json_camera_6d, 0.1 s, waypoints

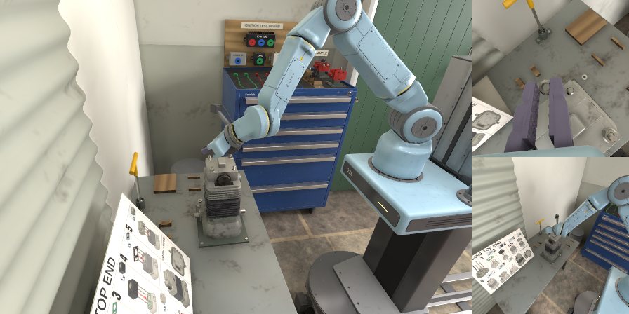R -82 -26 831, -77 35 53, 36 -46 81, 12. Camera 691, 5 -86 -51
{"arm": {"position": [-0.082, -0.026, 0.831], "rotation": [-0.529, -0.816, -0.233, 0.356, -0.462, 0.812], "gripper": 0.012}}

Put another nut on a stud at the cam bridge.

{"arm": {"position": [-0.072, -0.029, 0.853], "rotation": [-0.529, -0.816, -0.232, 0.357, -0.462, 0.812], "gripper": 0.000}}
